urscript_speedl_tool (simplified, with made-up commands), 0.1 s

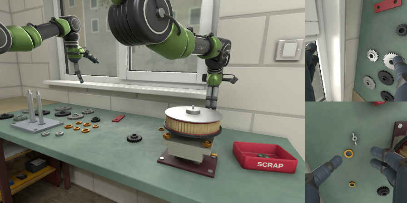R 246 159 665, -1 100 -1, -39 -1 -92, 48, tips 0 -33 145, 12 32 146, -12 32 146. L -347 27 916, 28 72 63, -32 69 -65, 126, tips 0 75 145, 12 -74 147, -12 -74 147. Base. Camera 315, 0 21 98, 100 -2 0

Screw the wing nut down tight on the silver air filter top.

right: speedl(in_tool([0.000, 0.000, 0.211, 0.00, 0.00, 0.00]), a=5)
right: rq_move(157)
right: set_thumb([0.000, 0.000, 0.000])
right: set_index([0.000, 0.000, 0.000])
right: set_middle([0.000, 0.000, 0.000])
left: speedl(in_tool([0.000, 0.000, 0.000, 0.00, 0.00, 0.00]), a=5)
left: rq_move(0)
left: set_thumb([0.000, 0.000, 0.000])
left: set_index([0.000, 0.000, 0.000])
left: set_middle([0.000, 0.000, 0.000])
set_base([0.000, 0.000, 0.00])
